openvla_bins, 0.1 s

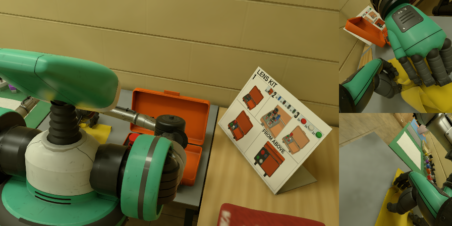R -381 100 1378, 3 70 71, -96 -17 21, 56, tips 15 12 124, 22 83 125, 4 83 125, -12 83 121, -28 85 109. L -349 44 1456, 3 82 58, -96 -13 24, 26, tips 15 -27 124, 21 -67 125, 4 -68 125, -12 -62 122, -28 -65 109. Base. Camera 950, 5 -79 -60

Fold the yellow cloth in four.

128 128 128 128 128 128 145 128 128 128 127 128 128 128 128 128 128 128 128 128 128 128 128 128 128 128 128 128 72 128 128 128 128 128 128 128 128 128 128 128 128 128 128 128 128 128 128
